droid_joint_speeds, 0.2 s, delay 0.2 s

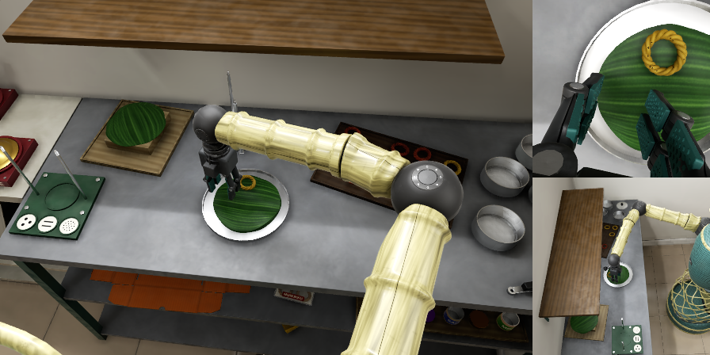R joints 101 23 77 92 -81 -81 87, 770 39 65, 1 0 -100, -32 -95 0, 49. Torso joints 517. Base. Camera 106 -189 958, 61 10 -78, 12 -99 -4

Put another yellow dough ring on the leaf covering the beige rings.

[-0.01, 0.14, 0.04, 0.07, -0.03, -0.05, -0.06, 0.56, 0.003, 0.000, 0.000, 0.00]
